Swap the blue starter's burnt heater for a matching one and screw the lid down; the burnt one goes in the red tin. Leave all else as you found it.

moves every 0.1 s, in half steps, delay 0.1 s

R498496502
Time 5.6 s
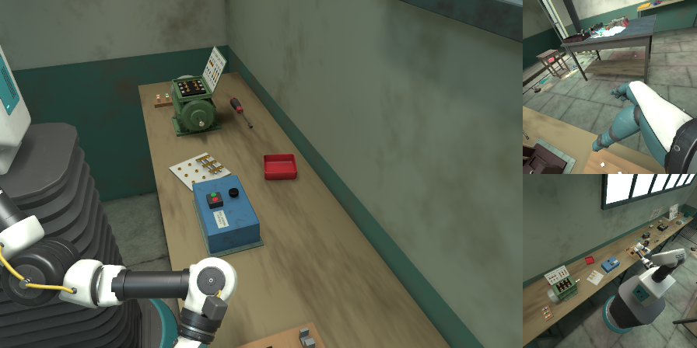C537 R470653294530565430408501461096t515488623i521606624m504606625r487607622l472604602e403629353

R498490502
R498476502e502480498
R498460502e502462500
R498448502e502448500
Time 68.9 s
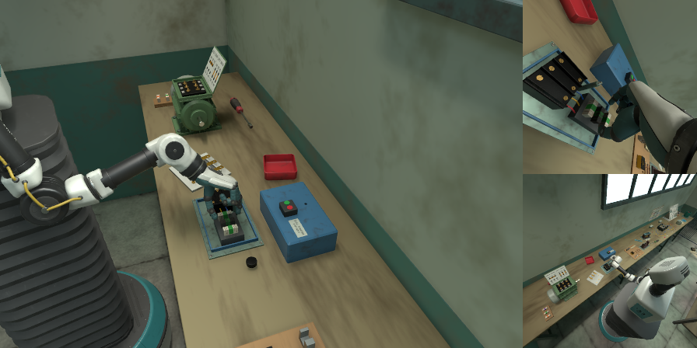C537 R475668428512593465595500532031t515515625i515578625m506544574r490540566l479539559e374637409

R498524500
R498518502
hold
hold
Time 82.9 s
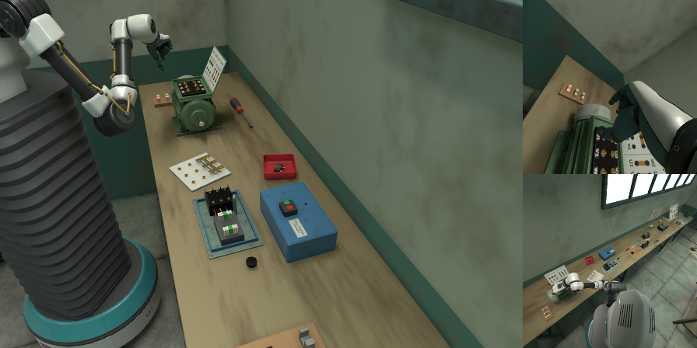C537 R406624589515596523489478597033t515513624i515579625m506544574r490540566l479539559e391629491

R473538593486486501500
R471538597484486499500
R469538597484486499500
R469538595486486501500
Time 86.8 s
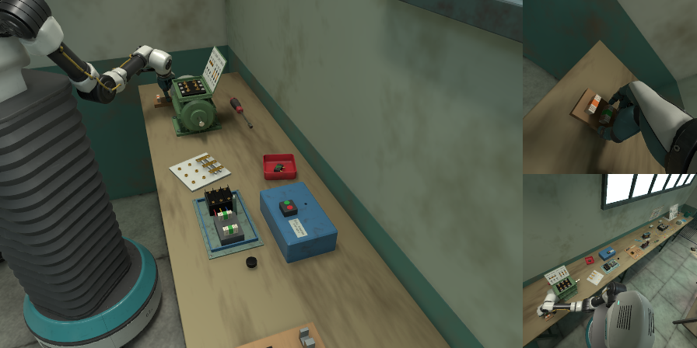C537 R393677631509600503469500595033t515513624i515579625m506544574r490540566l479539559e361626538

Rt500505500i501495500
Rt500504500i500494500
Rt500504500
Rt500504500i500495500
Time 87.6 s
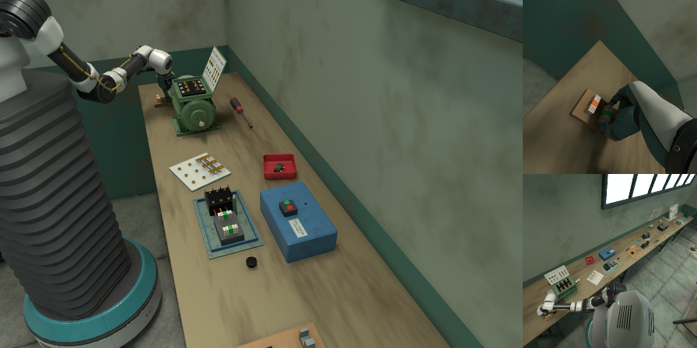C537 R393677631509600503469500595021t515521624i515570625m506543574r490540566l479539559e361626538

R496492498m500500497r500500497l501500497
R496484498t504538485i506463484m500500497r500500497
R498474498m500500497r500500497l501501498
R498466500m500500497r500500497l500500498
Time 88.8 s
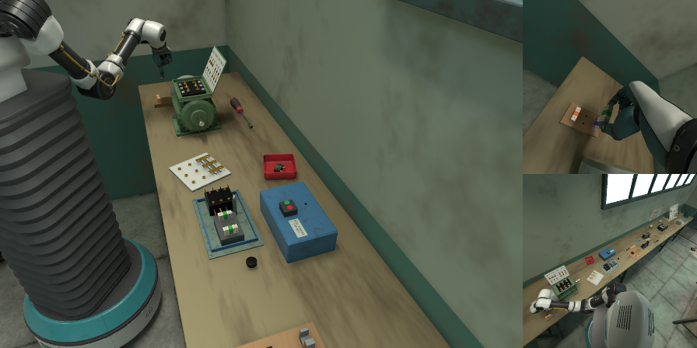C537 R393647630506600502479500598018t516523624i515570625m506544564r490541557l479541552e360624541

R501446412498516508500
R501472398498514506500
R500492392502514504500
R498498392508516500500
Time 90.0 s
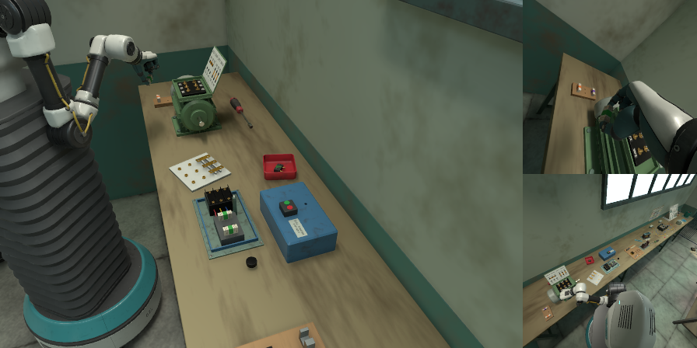C537 R393635579512596525514474595019t516523624i515570625m506545563r490542556l478542551e354639487

R498498500
R498500504
hold
hold
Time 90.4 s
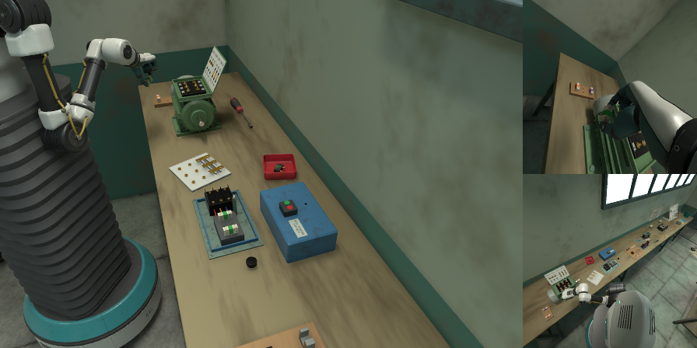C537 R393635578513595527516471595019t516523624i515570625m506545563r490542556l478542551e353639484

B498497495
B494492486
B490486475
B486481465
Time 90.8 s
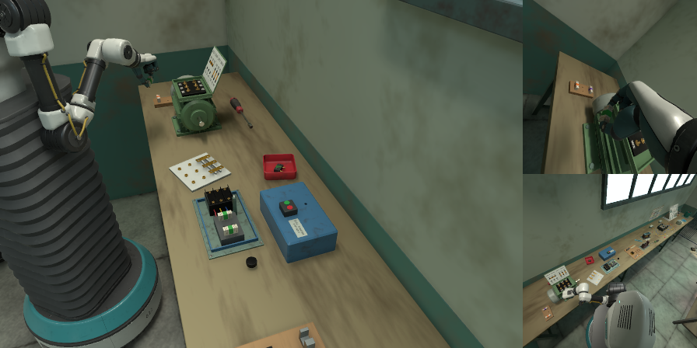C537 R395636576514596526517472594019t516523624i515570625m506545563r490542556l478542551e354639482

B482476456
B478472448
B475469442
B473466437
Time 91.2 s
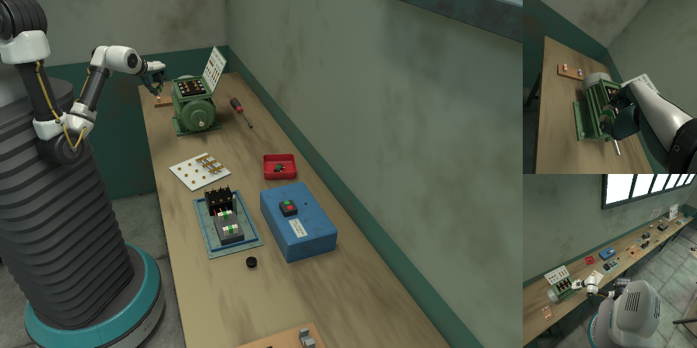C537 R409636554517596524528472592019t516523624i515570625m506545563r490542556l478542551e357639466

B472465435
B471465434
B471465434
B473467437
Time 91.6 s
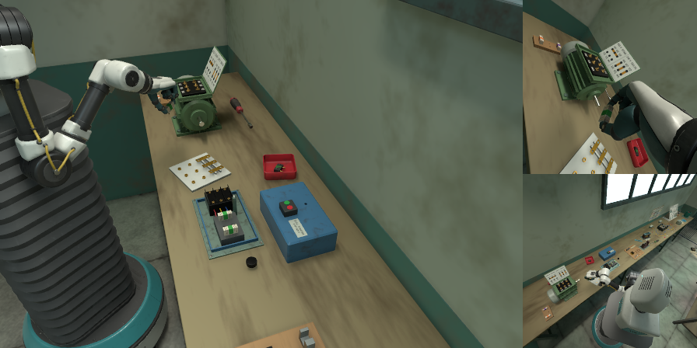C537 R425636518521596521545472585019t516523624i515570625m506545563r490542556l478542551e357639442

B475468440
B478472447
B481475454
B485480463
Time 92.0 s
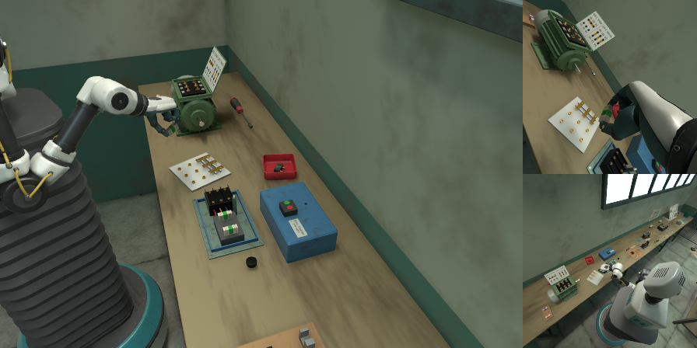C537 R433636483524596517558472576019t516523624i515570625m506545563r490542556l478542551e353639420

B489485473
B493491483
hold
hold
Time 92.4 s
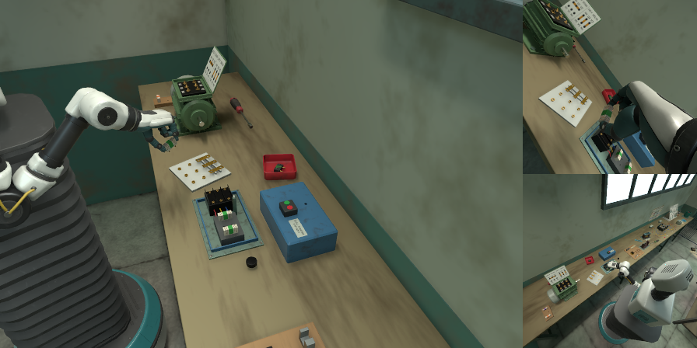C537 R435635465526595515565471571019t516523624i515570625m506545563r490542556l478542551e349639410

hold
hold
hold
R502498496
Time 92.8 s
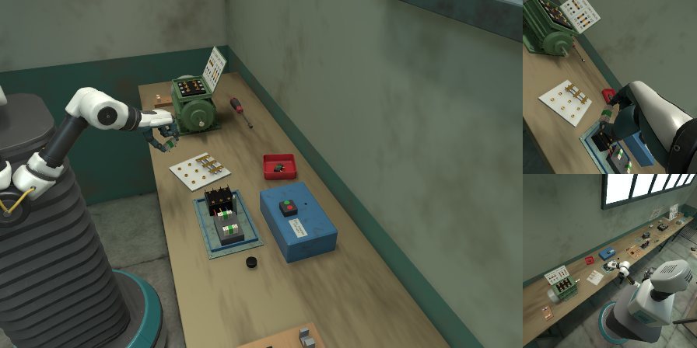C537 R435636466526596515565472571019t516523624i515570625m506545563r490542556l478542551e349639409

R513504489498504502500
R527514477496510504500
R548526460494518508500
R565534445493524512500
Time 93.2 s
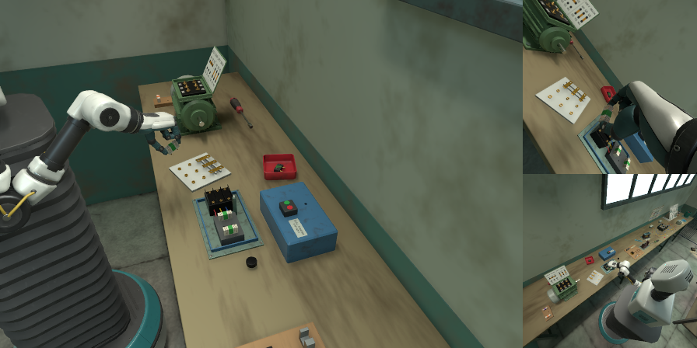C537 R437637463525596513567473569019t516523624i515570625m506545563r490542556l478542551e353638403

R575538436491526512500
R580540432491528512500
R580542432489528511500
R580542432489528511500
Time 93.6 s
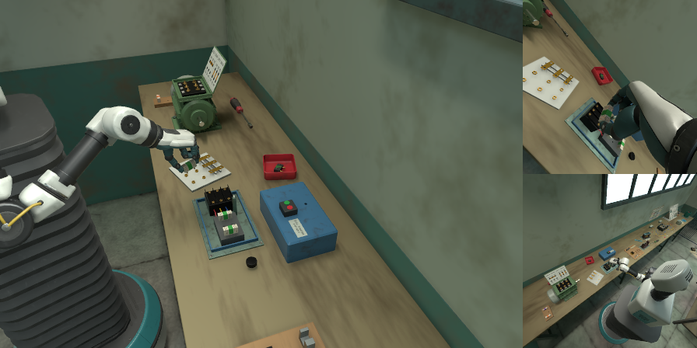C537 R451645450518598504580483558019t516523624i515570625m506545563r490542556l478542551e368630383

R580540432489528511500
R578542432491528512500
R573548436491526512500
R563554445491524510500
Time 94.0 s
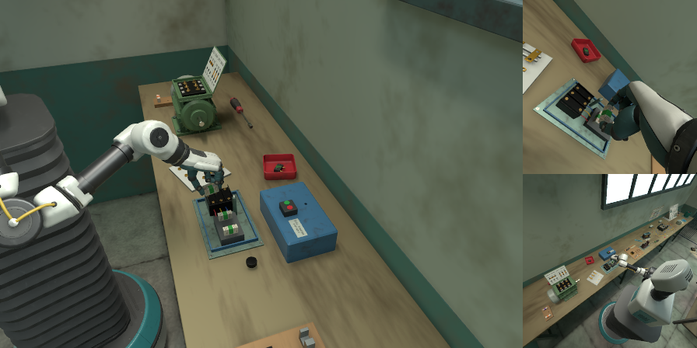C537 R467654435509599495591494542019t516523624i515570625m506545563r490542556l478542551e380623377

R538552468494514506500
R515548489
R500528500
hold
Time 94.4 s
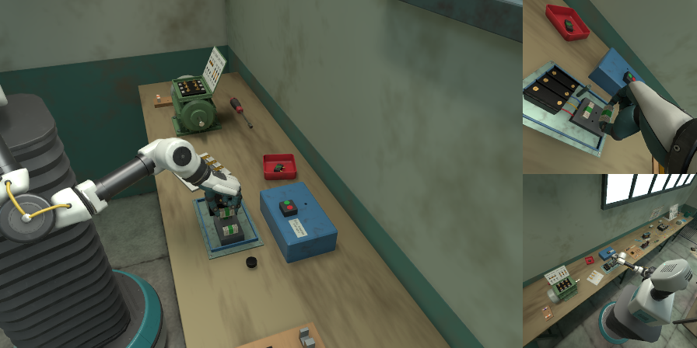C537 R476665427503600491595500532019t516523624i515570625m506545563r490542556l478542551e383624381

hold
hold
hold
hold
hold
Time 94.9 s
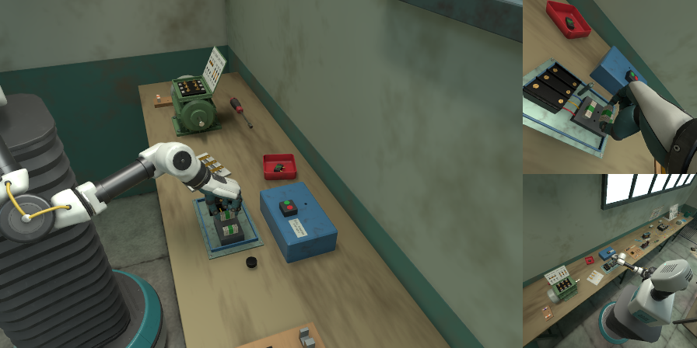C537 R475666427503600491595500532019t516523624i515570625m506545563r490542556l478542551e382625382

R500498504
hold
hold
R498496502
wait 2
R498504500
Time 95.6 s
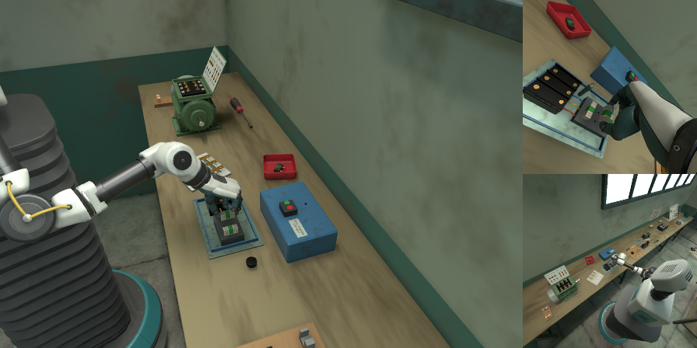C537 R475666427503600491595500532019t516523624i515570625m506545563r490542556l478542551e382625382

R498510500
R498514500
R498514502
R498512502
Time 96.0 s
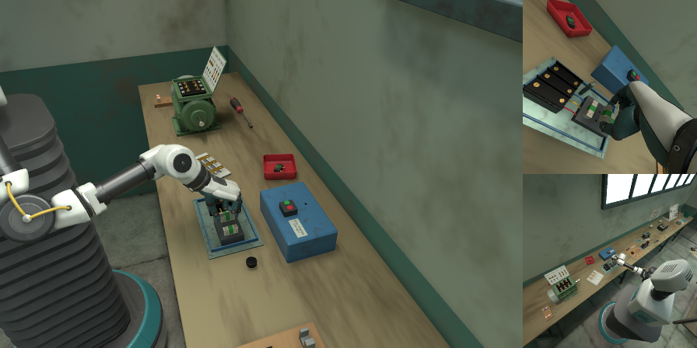C537 R475668427503600491595500532019t516523624i515570625m506545563r490542556l478542551e381626383

R500508502
R500504502
R500504502
R498504502
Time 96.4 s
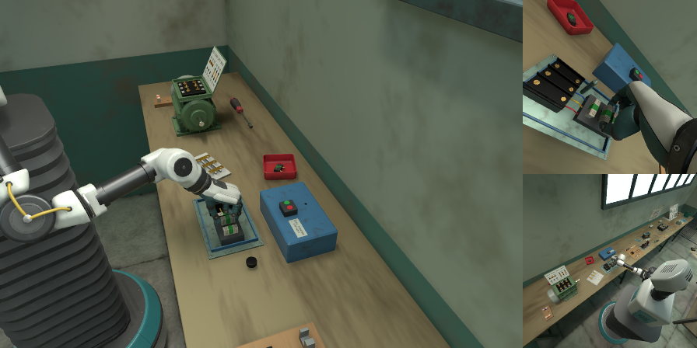C537 R475671427503600491595500532019t516523624i515570625m506545563r490542556l478542551e381626384

R498506502
R496512500
R496516500
R496514500
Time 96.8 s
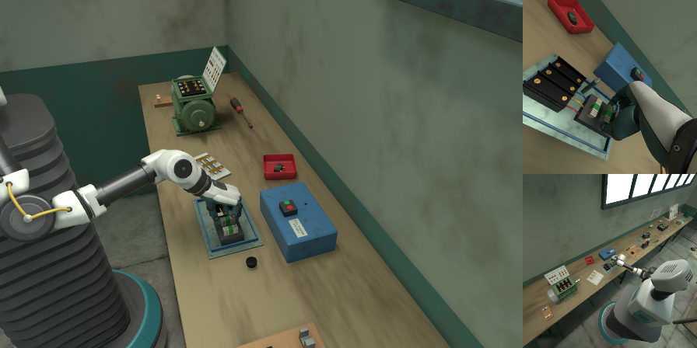C537 R475672427504599491595499532019t515523624i515570625m506545563r490542556l478542551e380627384

R496510500500502502500
hold
hold
R496516500
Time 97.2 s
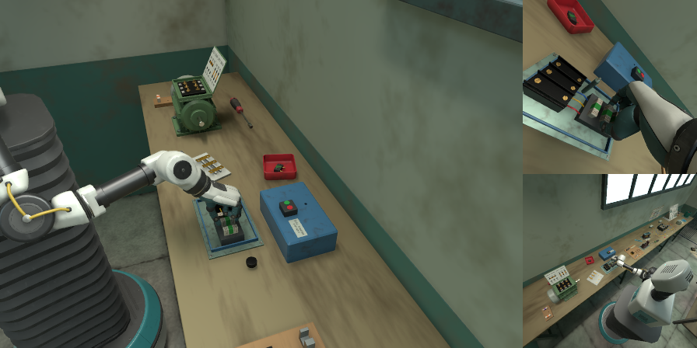C537 R475672427504600491595499532019t515524624i515570625m506545563r490542556l478542551e380627385

R494522500
R494526498
R492530498
R492534498
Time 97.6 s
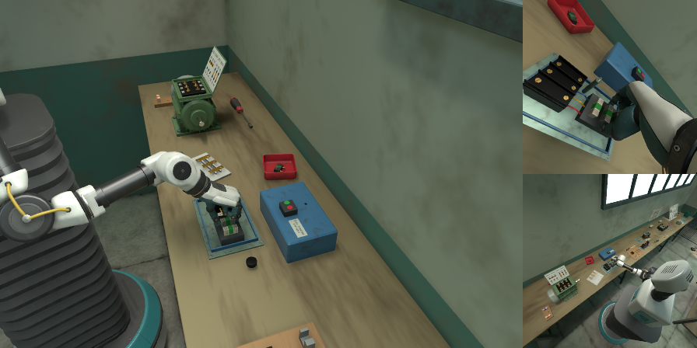C537 R475673427505599491595498532019t515524624i515570625m506545563r490542556l478542551e380627385

R492530498
R492530498
hold
hold
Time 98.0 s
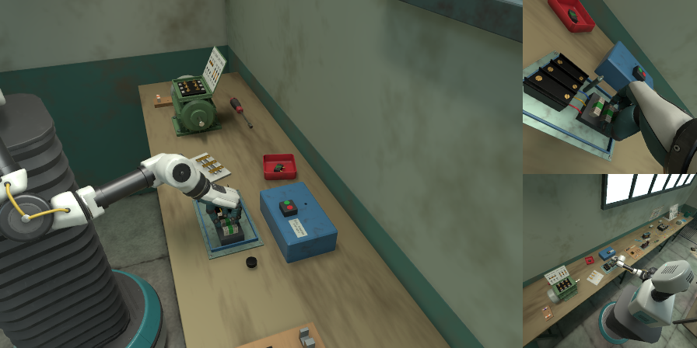C537 R475674427505599491595498532018t514524623i515570625m506545563r490542556l478542551e379628386

R498516498
R502502500
R502496500
R500490502
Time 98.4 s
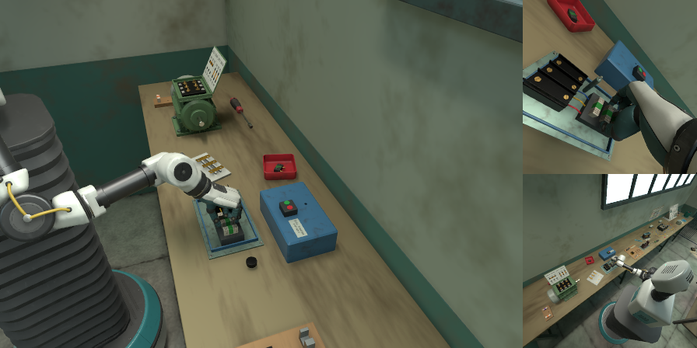C537 R475674427503600491595500532019t515523624i515570625m506545563r490542556l478542551e380628386

hold
hold
Rt502529491i504471490r500501500
R500494502t500510498i501490498r500501500
R500496502t500499500i500501500r500499500
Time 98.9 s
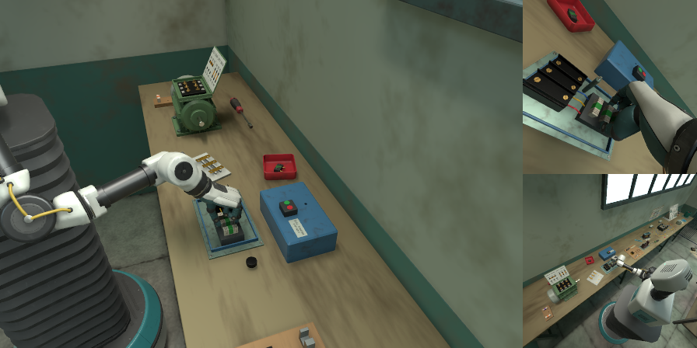C537 R475674427503600491595500532020t515523624i515570625m506545563r490543556l478542551e380627385

R500494500t500497500i500503500r500499500
R498480500t500496500i500505500
R498462500t500489500i500513500m500499505r500499504l500499503
R498442502t500491500i500509500m500498507
